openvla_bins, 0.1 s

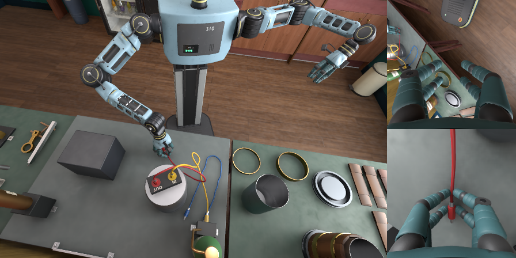R -143 119 892, 8 66 74, -80 48 -35, 3, tips 18 -9 133, 19 10 132, -19 14 131, -19 -13 131. L 588 -249 844, -50 62 61, 73 -8 68, 34, tips 18 25 131, 19 -25 131, -19 -25 131, -19 25 131. Base. Camera 846, 4 -53 -85

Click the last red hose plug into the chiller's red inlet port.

128 125 124 128 128 128 0 128 129 127 128 127 126 128 127 126 128 129 126 128 128 128 128 128 128 78 128 128 128 128 128 128 128 128 128 128 128 128 128 128 128
